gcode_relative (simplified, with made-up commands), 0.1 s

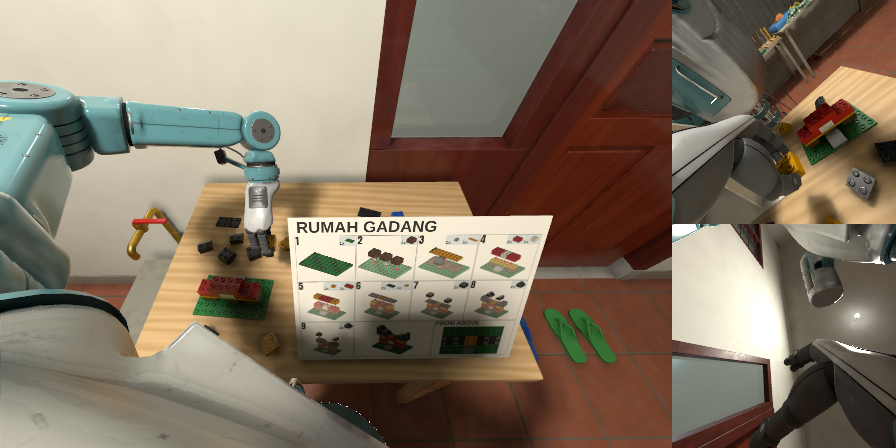R 377 -242 430, 90 22 38, -43 54 72, 96, tips 15 -12 123, 21 106 124, 4 106 125. L 361 326 115, 1 0 -100, 85 53 1, 26, tips 15 -28 124, 20 -68 125, 4 -69 125. Base. Head 29 52. Camera 146 36 586, 55 30 -78, 48 -88 0

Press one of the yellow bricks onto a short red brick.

T2 G91 G1 X-21.9 Y-0.3 Z-1.9 A0.0 B0.1 C-1.5 S11.3
